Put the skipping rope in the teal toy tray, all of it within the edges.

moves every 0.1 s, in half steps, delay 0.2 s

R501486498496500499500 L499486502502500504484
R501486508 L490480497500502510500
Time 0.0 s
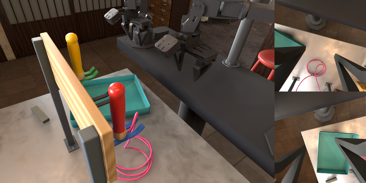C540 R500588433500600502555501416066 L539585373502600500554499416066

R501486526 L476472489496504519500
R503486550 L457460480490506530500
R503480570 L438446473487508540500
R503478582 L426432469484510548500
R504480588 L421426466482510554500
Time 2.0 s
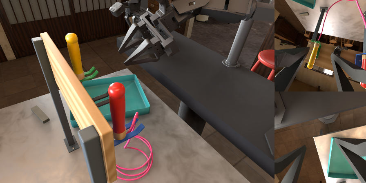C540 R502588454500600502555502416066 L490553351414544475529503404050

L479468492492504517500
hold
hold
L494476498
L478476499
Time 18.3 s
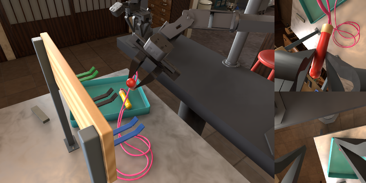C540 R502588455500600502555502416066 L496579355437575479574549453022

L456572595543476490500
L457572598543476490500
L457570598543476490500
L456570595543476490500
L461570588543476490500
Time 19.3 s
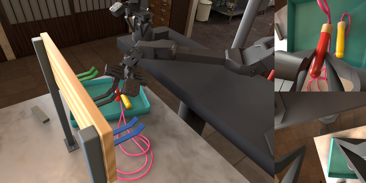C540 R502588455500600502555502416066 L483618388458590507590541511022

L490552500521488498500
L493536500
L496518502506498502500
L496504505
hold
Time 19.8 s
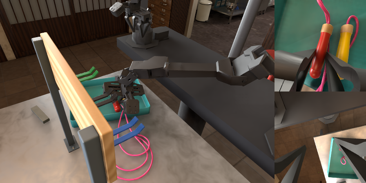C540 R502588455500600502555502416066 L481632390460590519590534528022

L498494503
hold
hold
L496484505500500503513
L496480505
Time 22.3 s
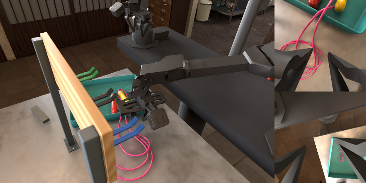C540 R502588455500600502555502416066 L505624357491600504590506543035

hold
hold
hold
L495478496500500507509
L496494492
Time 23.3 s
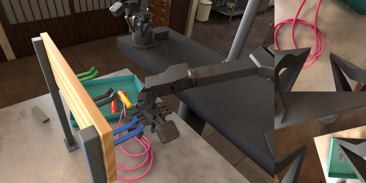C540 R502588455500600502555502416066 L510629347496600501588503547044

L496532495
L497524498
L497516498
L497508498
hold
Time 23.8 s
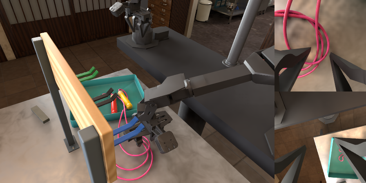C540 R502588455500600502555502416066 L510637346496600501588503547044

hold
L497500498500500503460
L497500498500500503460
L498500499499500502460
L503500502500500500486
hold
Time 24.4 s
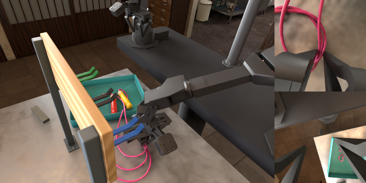C540 R502588455500600502555502416066 L509638346494600501588505547008

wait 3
L503480502
L505460504500502500500
L504434505496508502500
L500406507492518507500
L489384512488528516500
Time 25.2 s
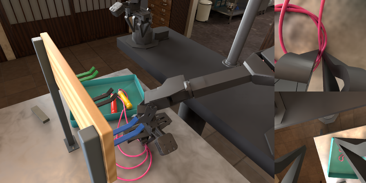C540 R502588455500600502555502416066 L510638346495600501588504547008

L482376517486538522500
L480380517484542525500
L480384520484546525500
L482390521482548524500
L481396526482548524500
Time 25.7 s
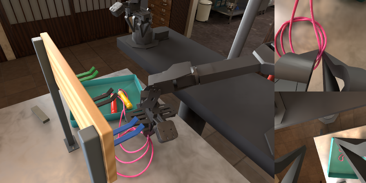C540 R502588455500600502555502416066 L511626347493600494595509530008

L480402530482548524500
L476404535482548524500
L473408540482548524500
L468410543482546527500
L462408547484546528500
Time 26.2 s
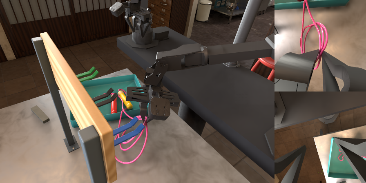C540 R502588455500600502555502416066 L508613351479597487598520496008

L458404549484546528500
L458402549484548528500
L458402549484546528500
L458404549484546528500
L460404547484546528500
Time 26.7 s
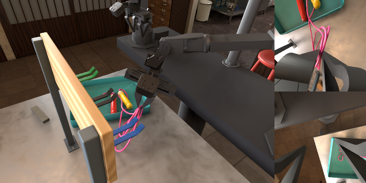C540 R502588455500600502555502416066 L503604360466593484589526462007

L460408547484546528500
L460414547485546526500
L458420549485546526500
L457428550485546526500
L457438550484546525500
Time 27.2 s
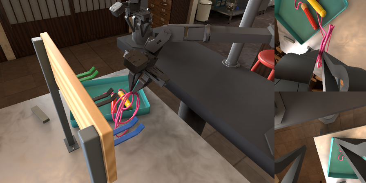C540 R502588455500600502555502416066 L496595368451586487569529433007

L457452550485546524500
L456462552483546522500
L455470554484546521500
L455472556484546521500
L455476556484546521500
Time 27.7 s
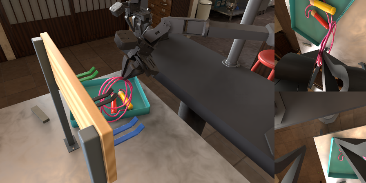C540 R502588455500600502555502416066 L489588377438578495540526412007

L455476556486546522500
L452478557486546522500
L454478555486546522500
L454478555486544522500
L455476554487544520500
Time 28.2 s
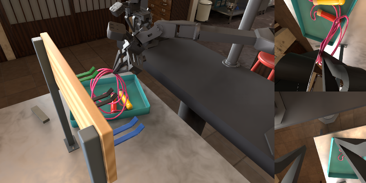C540 R502588455500600502555502416066 L481589386431572507507516402007

L458474553487544520500
L462474547490538517500
L468472536494528515500
L479472522499516512500
hold
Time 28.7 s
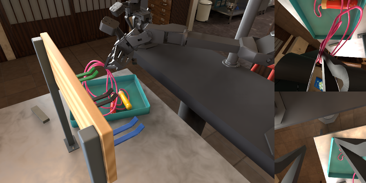C540 R502588455500600502555502416066 L473590396428566521474503403007

hold
L494470501501502506500
hold
hold
hold
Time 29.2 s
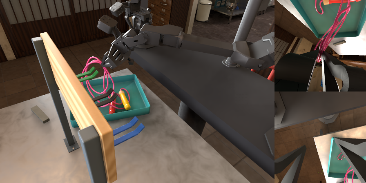C540 R502588455500600502555502416066 L470590399428565525468501405007

hold
hold
hold
hold
hold
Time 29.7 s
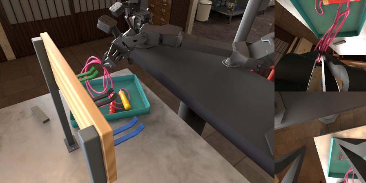C540 R502588455500600502555502416066 L470590399428565525467500405007

hold
hold
hold
hold
hold
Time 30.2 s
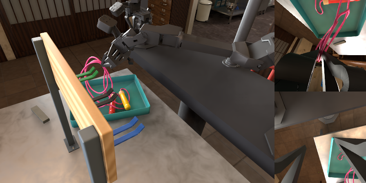C540 R502588455500600502555502416066 L470590399428565525467500405007

hold
L496490502501502506500
L495510504498502503500
L495538504496504499500
L498566503492506494500
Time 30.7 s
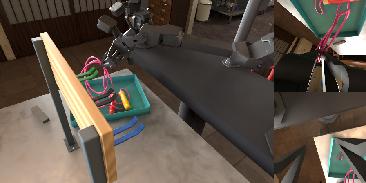C540 R502588455500600502555502416066 L470590399428565525467500405007

L499578504490508493500
L501582506490506493500
L501582506492506494500
L500580507492506494500
L498576506492506494500
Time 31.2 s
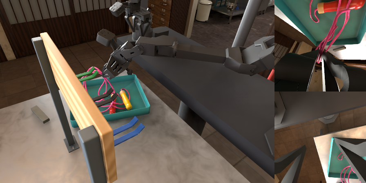C540 R502588455500600502555501416066 L470604399432570524465497407007

L494570505494506495500
L488556503
L482540501498504506500
L478524499
L480512497
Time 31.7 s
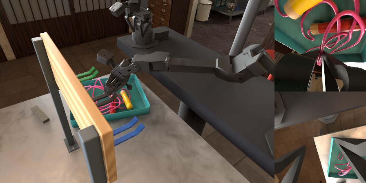C540 R502588455500600502555501416066 L470623400438576522461495408007

L482498497501500508500
hold
hold
hold
hold
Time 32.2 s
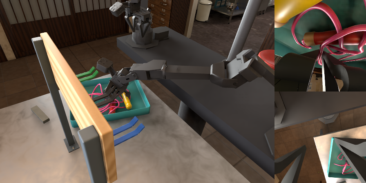C540 R502588455500600502555501416066 L469630400437575522460494408007

hold
L491478496501500506519
hold
hold
hold
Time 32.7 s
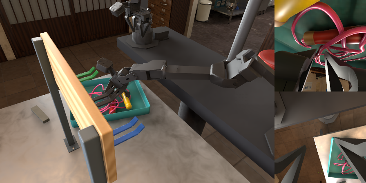C540 R502588455500600502555501416066 L469630400437575522460494408026

L492480497502498504500
hold
hold
L499464494
L504448491
L514420488
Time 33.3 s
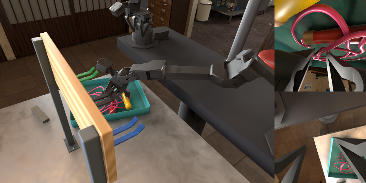C540 R502588455500600502555501416066 L469630400437574522461494408026

L517378488
L522352487
L527340488
L531336486
L534336485503500510500
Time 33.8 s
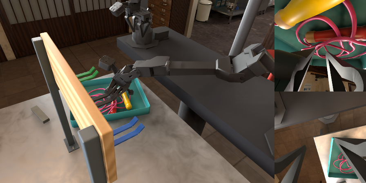C540 R502588455500600502555501416066 L473625398439576521461494408026

L531350486
L525368486
L516400489
hold
hold
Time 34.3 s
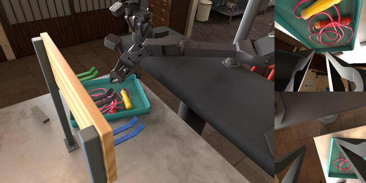C540 R502588455500600502555501416066 L479604396438575522461494408026

hold
hold
hold
hold
hold
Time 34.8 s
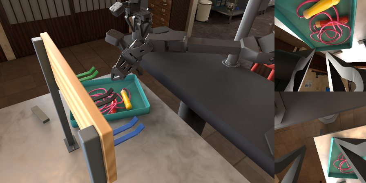C540 R502588455500600502555501416066 L480602396438576521461494408026

hold
hold
hold
hold
hold
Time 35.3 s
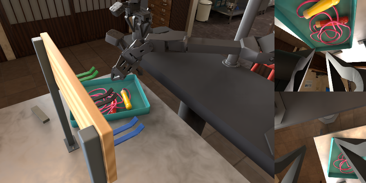C540 R502588455500600502555501416066 L480602396438576521461494408026

done
